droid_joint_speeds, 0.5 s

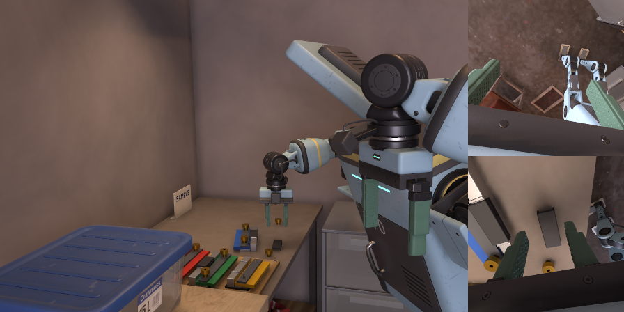R joints 107 123 -97 127 -95 81 116, 195 -553 79, 0 0 -100, -93 36 0, 46. L joints 169 73 -108 119 -56 115 -129, 311 368 364, 0 1 -100, 0 -100 -1, 110. Torso joints 455. Base. Camera 653 941 589, -20 -96 -17, -98 21 -3

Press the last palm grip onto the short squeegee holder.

[-0.04, -0.15, -0.33, 0.03, -0.24, -0.30, 0.22, 0.58, 0.01, 0.00, 0.00, 0.00, 0.00, 0.00, 0.00, 0.00, -0.001, 0.000, 0.000, 0.000]
